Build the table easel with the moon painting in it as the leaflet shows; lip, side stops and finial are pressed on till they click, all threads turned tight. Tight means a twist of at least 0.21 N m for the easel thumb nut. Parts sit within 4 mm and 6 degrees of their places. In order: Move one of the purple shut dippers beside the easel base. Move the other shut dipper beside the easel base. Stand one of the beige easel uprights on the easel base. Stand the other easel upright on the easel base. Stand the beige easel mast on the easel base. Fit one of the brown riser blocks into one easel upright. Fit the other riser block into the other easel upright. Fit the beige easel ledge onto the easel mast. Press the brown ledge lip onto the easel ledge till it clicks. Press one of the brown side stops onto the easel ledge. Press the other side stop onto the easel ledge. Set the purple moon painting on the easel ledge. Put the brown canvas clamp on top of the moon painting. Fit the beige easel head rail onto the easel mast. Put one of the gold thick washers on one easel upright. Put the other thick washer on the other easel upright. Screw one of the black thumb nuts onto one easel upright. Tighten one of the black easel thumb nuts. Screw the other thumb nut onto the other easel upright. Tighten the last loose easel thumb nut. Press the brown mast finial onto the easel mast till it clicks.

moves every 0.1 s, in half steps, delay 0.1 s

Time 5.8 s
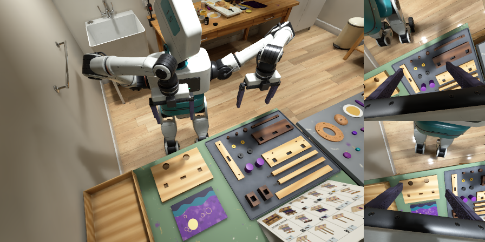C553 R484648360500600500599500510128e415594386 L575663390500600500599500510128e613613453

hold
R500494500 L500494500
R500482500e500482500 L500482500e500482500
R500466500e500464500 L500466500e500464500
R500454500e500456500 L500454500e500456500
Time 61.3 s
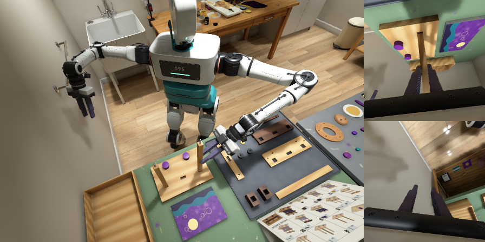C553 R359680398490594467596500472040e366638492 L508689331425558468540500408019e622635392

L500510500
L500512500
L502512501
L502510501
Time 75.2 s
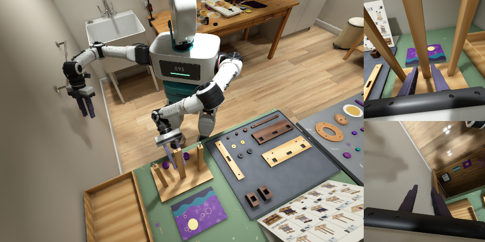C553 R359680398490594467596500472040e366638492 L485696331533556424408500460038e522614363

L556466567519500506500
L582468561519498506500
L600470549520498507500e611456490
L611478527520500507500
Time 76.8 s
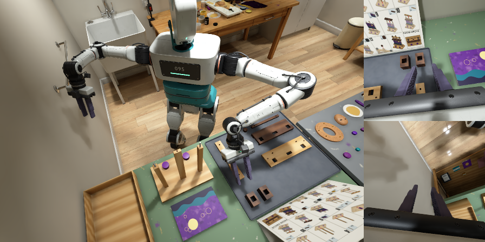C553 R359680398490594467596500472040e366638492 L560700304524578443408499461046e608625375

L539540449
L519538472496498499500
L506532490
L501516496
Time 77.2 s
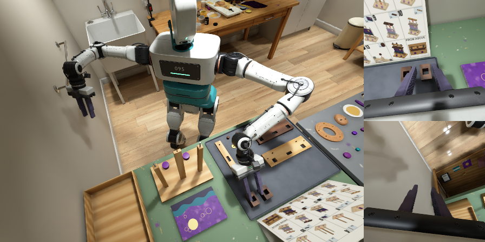C553 R359680398490594467596500472040e366638492 L567709294526576440408500460046e607629374

L498504499
hold
hold
L500512500
L498524499
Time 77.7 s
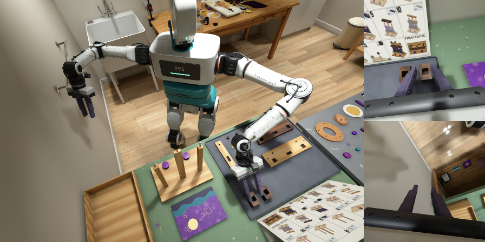C553 R359680398490594467596500472040e366638492 L567710294526576440408500460046e607629374

L498536499
L500542500
L500536500
L500524500
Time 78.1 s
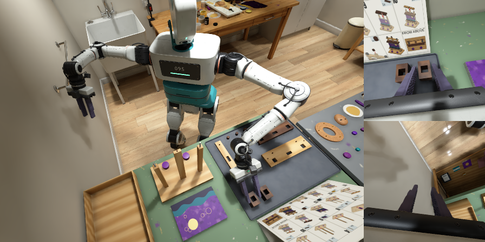C553 R359680398490594467596500472040e366638492 L567717294526576440408500460046e605632372

L500514500
L499510502501500498500
hold
L500502500500500500500
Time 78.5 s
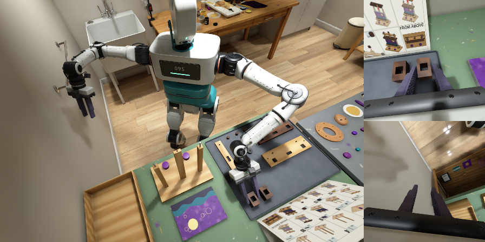C553 R359680398490594467596500472040e366638492 L567721294527576440408501460046e603633371

hold
hold
L500498500500500500482
hold
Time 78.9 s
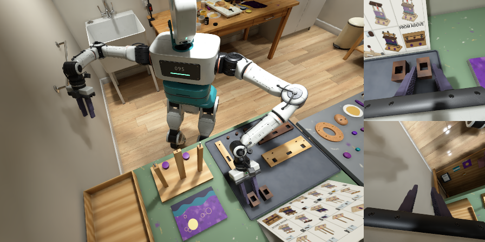C553 R359680398490594467596500472040e366638492 L567721294527576440408500460046e604634371

hold
hold
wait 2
L500498500
L500484500
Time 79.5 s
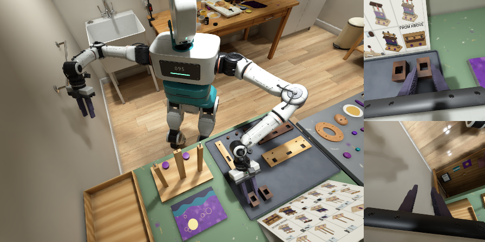C553 R359680398490594467596500472040e366638492 L567721294527576440408500460037e604633371

L497466500
L486442498502500501500
L471420496505500504500e500466503
L457412497506502505500e488458495
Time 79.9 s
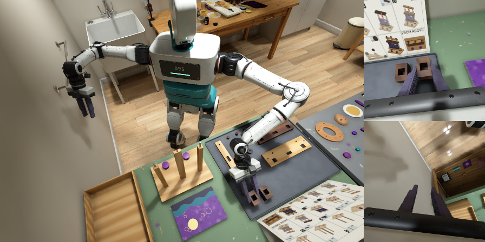C553 R359680398490594467596500472040e366638492 L565712294526576441408500460037e605629372

L446412495505502504500
L437416496503500503500
L433418498503500503500
L429420499
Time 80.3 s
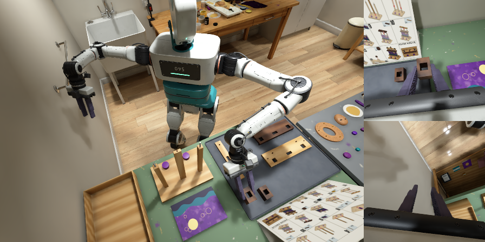C553 R359680398490594467596500472040e366639492 L552692293523579443408498461037e599621369

L428422501502500501500
L426426503
L424426503499500502500e445460481
L421428503e436458482
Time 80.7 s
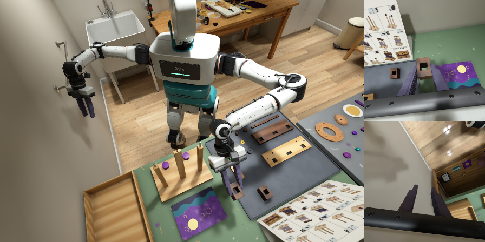C553 R359680398490594467596500472040e366639492 L536675294522580444408498461037e587612364

L419430504e432462484
L420434507498498499500e427464487
L418436509e423466491
L416436509496498499500e420468494
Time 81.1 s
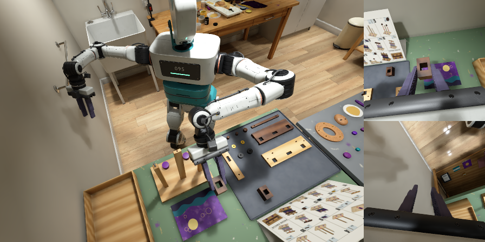C553 R359680398490594467596500472040e366639492 L518660296523579444408498460037e570604361

L414440510e416470499
L412444514496500499500
L410446515497500497500
L409450519497500497500
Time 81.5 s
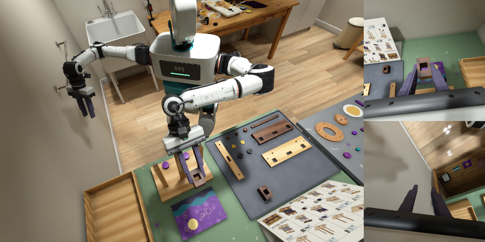C553 R359680398490594467596500472040e366639492 L499647299524578442409498459037e551598362

L407454522497500497500
L407462525497500497500
L407472531497500497500e402492534
L418492537497502497500
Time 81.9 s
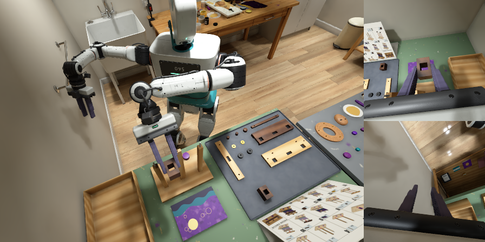C553 R359680398490594467596500472040e366638492 L478637305526577441409499458037e528596369

L430508538
L457532526498502499500
L480548511
L493550505
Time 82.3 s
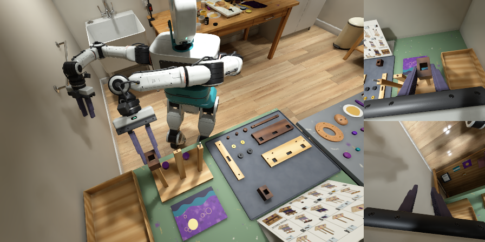C553 R359680398490594467596500472040e366638492 L465641312527575440409500460037e520599371

L499540502
L500522500
hold
hold
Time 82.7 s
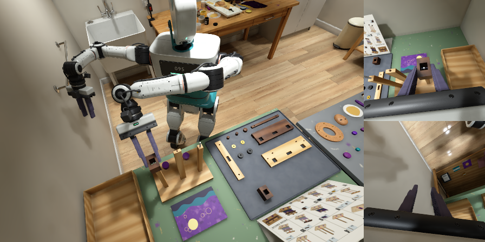C553 R359680398490594467596500472040e366638492 L465648312527575440408500460037e520602370

hold
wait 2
L503502500
L503504500500502500500
L501508498
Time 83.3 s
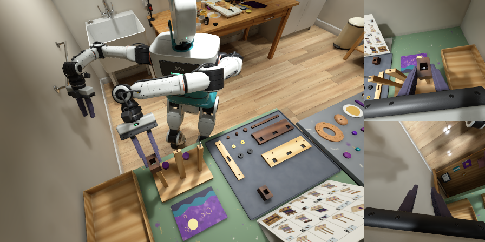C553 R359680398490594467596500472040e366638492 L465649312526575440408500460037e521602369

L500510500
L499512502
L499512502
L500512500
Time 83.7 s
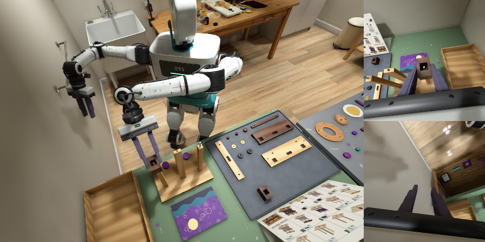C553 R359680398490594467596500472040e366638492 L465651312526575440408500460037e521603368

hold
hold
hold
L500516500e500500500
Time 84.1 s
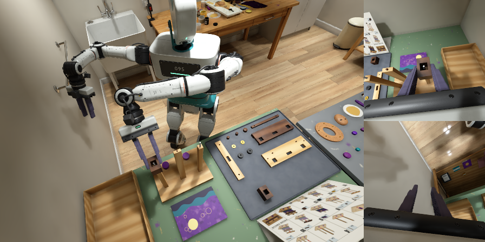C553 R359680398490594467596500472040e366638492 L465652312526575440408500460037e521603368

L500538500
L499562502
L500578500
L500588500
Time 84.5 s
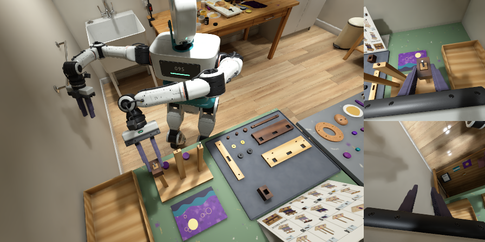C553 R359680398490594467596500472040e366638492 L465665312526575440408500460037e521608366

L500588500e495538488
L500588500e492538491
L499588502e492544491
L499590502e491546492
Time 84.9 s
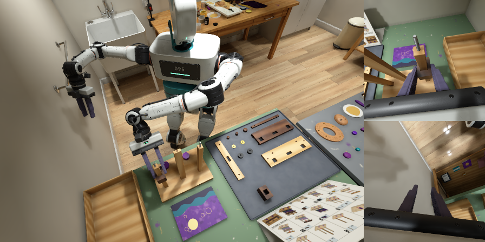C553 R359680398490594467596500472040e366639492 L465682312526575440408500460037e520615364

L499588502e488546495
L499588502e490550496
L502586501502498501500e487546500
L500572500e487540502
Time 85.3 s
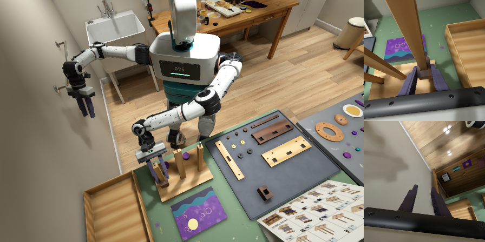C553 R359680398490594467596500472040e366638492 L465705312527576440409500459037e517628363

L499558502
L499542502
L500526500
L500516500
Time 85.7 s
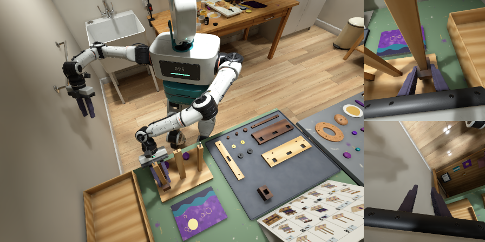C553 R359680398490594467596500472040e366639492 L465714312527576440409500459037e516634364

L500512500
L500508500
hold
hold
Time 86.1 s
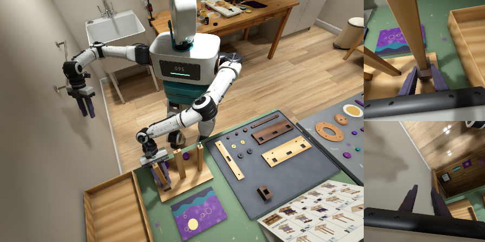C553 R359680398490594467596500472040e366639492 L465716312527576440409500459037e515635364

hold
L500500500
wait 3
L500500500500500500510
L500500500500500500509
hold
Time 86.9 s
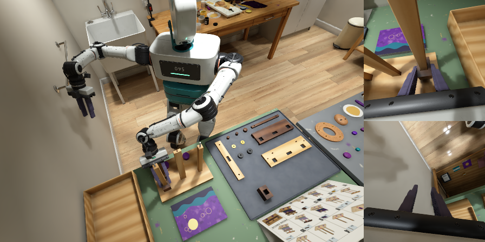C553 R359680398490594467596500472040e366639492 L465716312527576440409500459037e515635364

hold
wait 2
L497498503
L493490515
L487476531
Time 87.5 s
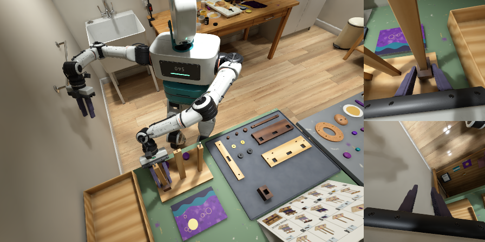C553 R359680398490594467596500472040e366639492 L465715313527576440409500459046e515635364

L479458548
L483454559
L501462559501500498500
L528472559503500497500
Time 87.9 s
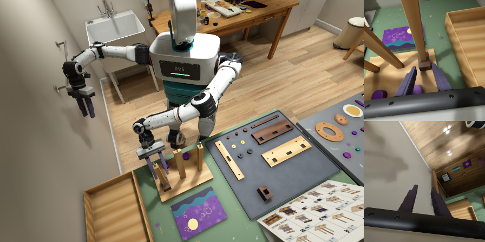C553 R359680398490594467596500472040e366639492 L461707324526576440408500460046e515629364

L559478567505500497500e541464483
L582482571505498497500e558460479
L596482567505498497500
L605482559507498495500
